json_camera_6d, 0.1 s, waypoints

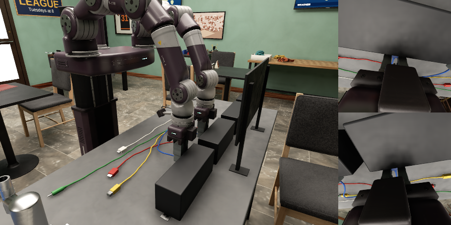R 37 145 679, -2 92 39, -52 32 -79, 20. L 134 85 830, -2 92 38, -51 32 -80, 20. Base. Camera 439, 1 -93 -38
{"right": {"position": [0.037, 0.145, 0.679], "rotation": [0.856, 0.218, -0.468, -0.516, 0.320, -0.795], "gripper": 0.020}, "left": {"position": [0.134, 0.085, 0.830], "rotation": [0.858, 0.209, -0.470, -0.514, 0.322, -0.795], "gripper": 0.020}, "base": [0.000, 0.000, 0.000]}

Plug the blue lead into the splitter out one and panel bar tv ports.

{"right": {"position": [0.046, 0.147, 0.674], "rotation": [0.856, 0.206, -0.474, -0.517, 0.318, -0.795], "gripper": 0.000}, "left": {"position": [0.144, 0.088, 0.825], "rotation": [0.859, 0.194, -0.473, -0.512, 0.317, -0.799], "gripper": 0.000}, "base": [0.001, 0.000, 0.001]}
